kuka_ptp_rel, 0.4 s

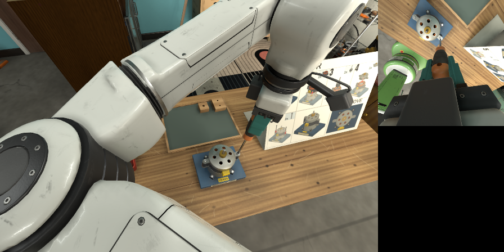R joints -55 83 82 118 -89 -100 -114, 697 -22 262, -2 -2 -100, 78 -62 0, 31. Torso joints 487. Base. Head -12 56. Camera 512 181 577, 55 -11 -83, -20 -98 0

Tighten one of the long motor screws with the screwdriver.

PTP_REL {A1 0.16, A2 -0.51, A3 -0.24, A4 -0.14, A5 0.47, A6 -1.53, A7 46.08}
GRIP(0.0)
SET_torso({t1 1.0})
